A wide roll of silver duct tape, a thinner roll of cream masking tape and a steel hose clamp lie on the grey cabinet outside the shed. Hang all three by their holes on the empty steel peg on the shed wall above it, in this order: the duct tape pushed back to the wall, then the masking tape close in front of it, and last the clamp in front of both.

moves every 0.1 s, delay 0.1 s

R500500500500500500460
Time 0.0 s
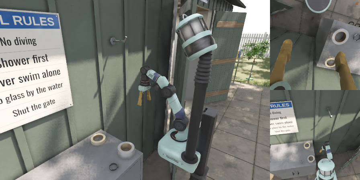C521 R517619501500600500438500421100e553588479

R497503498500499500460
R493508495500497501460
R486515490501493503500
R479523483501490504500
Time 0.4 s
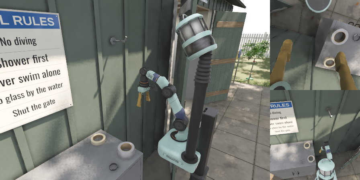C521 R513623499498600501442500418094e554587477

R475530476501487505460
R474535472501486506475
R476536469501485506500
R478537468501485507500
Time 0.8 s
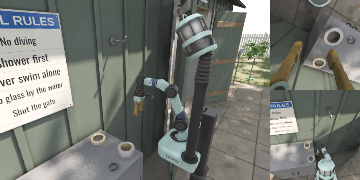C521 R503637487492600502460498409059e556586471

R480537467501485507500
R482537466501484508500
R484538466501484508500
R486539466500485508500
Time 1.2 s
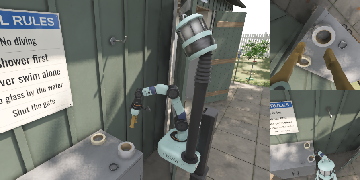C521 R495653473482598501481497402046e556585467

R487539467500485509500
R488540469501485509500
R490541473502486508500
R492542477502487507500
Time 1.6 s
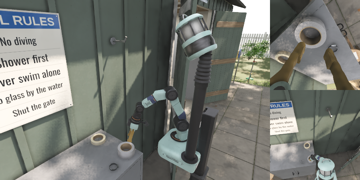C521 R491670460471596498503499400046e551587464

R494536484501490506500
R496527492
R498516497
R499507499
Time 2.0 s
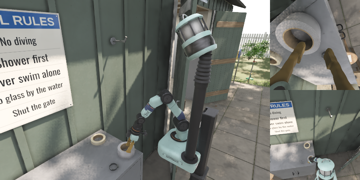C521 R489682455466594496511500401046e545591462

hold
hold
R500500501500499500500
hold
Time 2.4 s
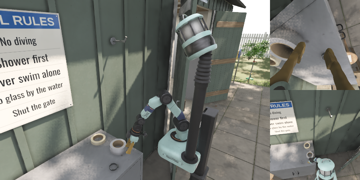C521 R489683455466594496512500401046e544591462

R500500500500500500500
R497499501500501500500
R489498504500502500500
R480498509500503500500
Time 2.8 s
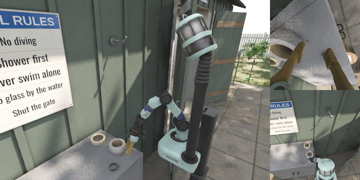C521 R487683456466594496511500401046e543592462

R473498513500504500500
R470498516500505500500
R470500517500505501500
R475505515500504501500
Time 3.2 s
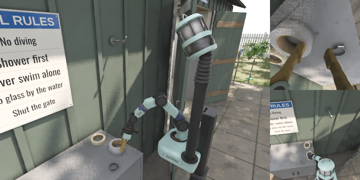C521 R474682462466594498504500400046e536597464

R484513508
R491518503
R495519500
R496517500
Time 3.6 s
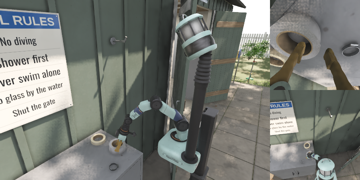C521 R469689464466594499503500400046e531603465

R496515500
R497512500
R498506500
hold
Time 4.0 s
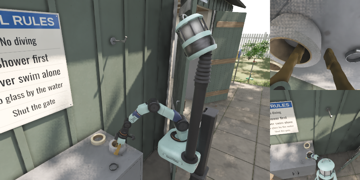C521 R468694464466594499503500400046e528607465

hold
R501500501500501500460
R501500501500501500460
R500500500500500500460
hold
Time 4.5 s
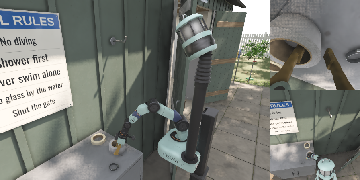C521 R468694464466594499502500400046e528607465

R500500500500500500460
R500500500500500500476
hold
hold
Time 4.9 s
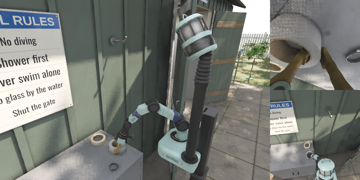C521 R468694464466594499502500400017e528607465

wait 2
R501499500
R501495500e500495500
R500489500e500489500
R500482501e500483500
R501477501e501479500
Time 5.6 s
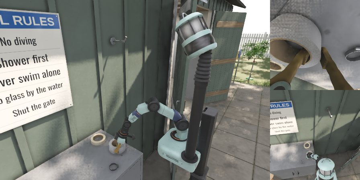C521 R468691464466594499502500400017e528603465

R501473500e502476500
R501474500501500500500e502476499
R500477500e501478500
R500478500e500479500
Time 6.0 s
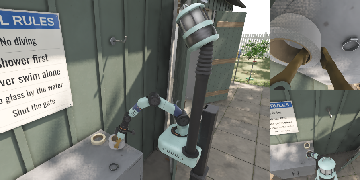C521 R468680464466594499502500400017e529593465

R500478500e500479500
R500479501e500479500
R501479501e500479500
R501478500e500478500
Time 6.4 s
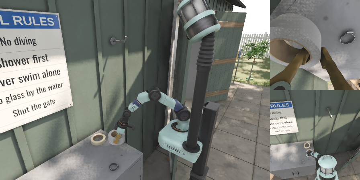C521 R468672464466594499502500400017e529584465

R500477500e500478500
R500478500e500478500
R501477500e501478500
R501479500e500479500
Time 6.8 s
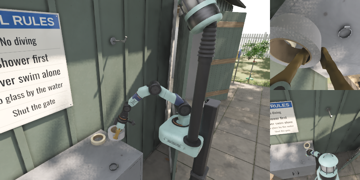C521 R468662464466594499502500400017e529575465

R501478501e500479500
R500479501e500479500
R500478500e500479500
R501479500e500479500
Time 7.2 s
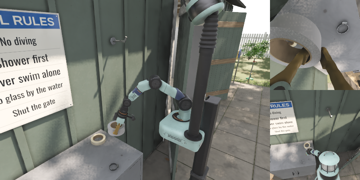C521 R468653464466594499502500400017e529566465

R501482500e499480500
R501488500e498485500
R500494500
hold
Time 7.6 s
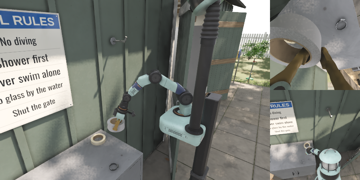C521 R468647464466594499502500400017e528560465

hold
hold
hold
R501491506501500503500
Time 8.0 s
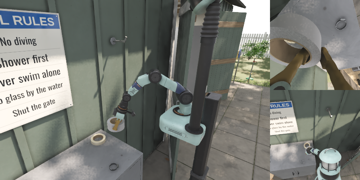C521 R468647464466594499502500400017e528560465

R499481513502501507500
R498470521503502512500
R498462526503503515500
R499458528503504517500
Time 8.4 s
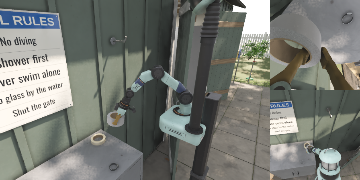C521 R467636471451587503499503400017e535552468

R500458528504504518500
R500458528505504518500
R501458528505505517500
R502458528505505517500
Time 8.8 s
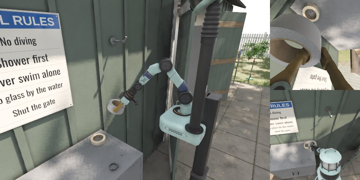C521 R467618482431572511492507401017e546543470

R504457527505505518500
R506456527506505518500
R507455526506506518500
R508453526506506517500
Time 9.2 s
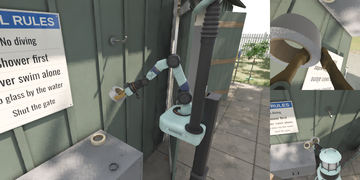C521 R469600493416550521482511402017e557539470

R510451526507505517500
R511449525508504516500
R513449524508504516500
R514448524508504515500
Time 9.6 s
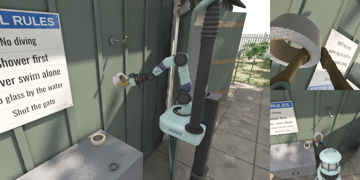C521 R473580503409527530473515405017e567536469

R515448523509504514500
R515448521509504512500
R516448520509504511500
R517448519509504510500
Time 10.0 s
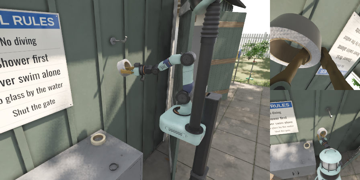C521 R480558512407507537465521408017e575536465

R518448519508505510500
R518448519508506509500
R518449519508506508500
R517449521506507507500
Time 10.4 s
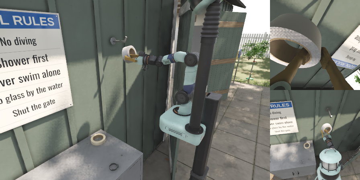C521 R487536520410491543456526414017e578536462

R514450523504509507500
R507454527501510507500
R500461529497509507500
R495474525496506506500
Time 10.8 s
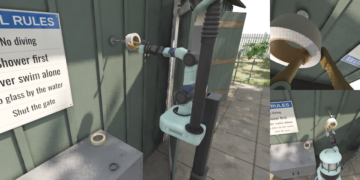C521 R490518531418483554443522421017e575536465

R494486518496504504500
R496494509
R499498502499501501500
hold
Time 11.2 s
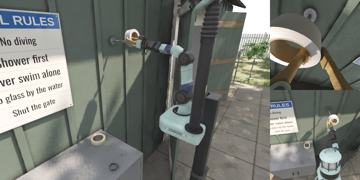C521 R488514536420482558440516422017e571536468

hold
hold
R493502505501500499500
R485504511501500498500
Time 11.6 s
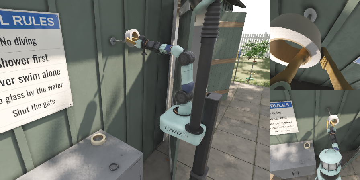C521 R487514536420482558440516422017e570536469

R478505515501500498500
R475506517501500498500
R473507517
R474507517502500499500
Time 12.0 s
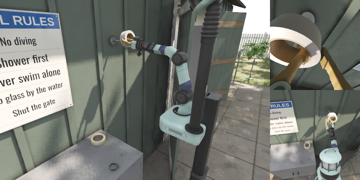C521 R476517543420484558440519422017e561538476

R474507516503500500500
R474507516503499501500
R474508516502498503500
R475509517502498505500
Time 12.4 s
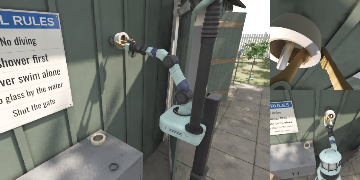C521 R465521550419481556441520422017e550545485

R478510519502497508500
R483510520502496509500
R489509516501495509500
R494507511501496508500
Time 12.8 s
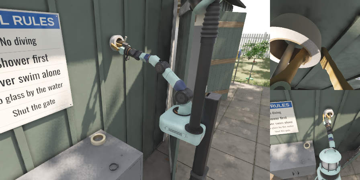C521 R457526558419470551443515419017e541557495

R497506507501497507500
R499505504501497505500
R500503502500498503500
hold
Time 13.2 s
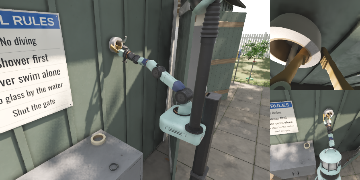C521 R456528560420464547446511417017e539564498

hold
R501500500500500500529
hold
R500500501
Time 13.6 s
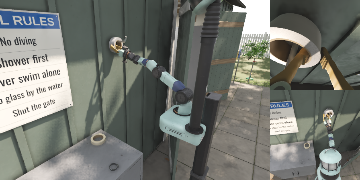C521 R456528560420464548446511417017e539563498

hold
hold
hold
hold
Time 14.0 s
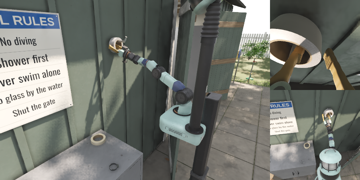C521 R456528560420464548446511417046e539564499

hold
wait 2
R500501498500499500500
R501502496500498499500
R503503494500498499500
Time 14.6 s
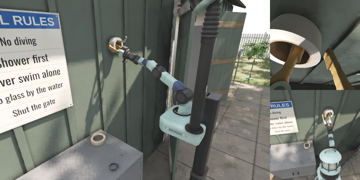C521 R456528559419464547447511416046e540562498

R507505492500498499500
R513506491500499500500
R517506491
R521506492500502501500
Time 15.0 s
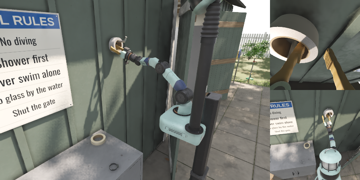C521 R461531556418464545448511415046e545553493

R522509492500504500500
R520517488498505498500
R514525483496505495500
R501534477494502492500
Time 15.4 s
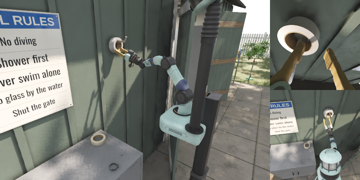C521 R469537551421468552443511419046e552545486

R487541472492499488500
R479544471491497486500
R476544471490495486500
R475543472490494486500
